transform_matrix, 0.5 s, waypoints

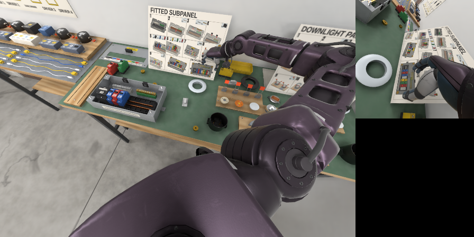R 486 -445 963, 16 -15 -97, 92 37 9, 59, tips 12 4 104, 20 75 105, 5 75 105, -8 34 55, -18 33 50. Base. Camera 106 -35 1379, 41 -23 -88, -50 -87 0
matrix: -0.348 0.924 0.160 0.486 0.915 0.372 -0.155 -0.445 -0.202 0.093 -0.975 0.963; gripper: 0.059; thumb: 0.012 0.004 0.104; index: 0.020 0.075 0.105; middle: 0.005 0.075 0.105; ring: -0.008 0.034 0.055; little: -0.018 0.033 0.050
base: 0.000 0.000 0.000

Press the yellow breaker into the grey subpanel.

matrix: -0.578 0.780 0.241 0.467 0.777 0.616 -0.128 -0.560 -0.248 0.113 -0.962 0.968; thumb: 0.012 0.003 0.104; middle: 0.006 0.075 0.105; little: -0.018 0.033 0.049
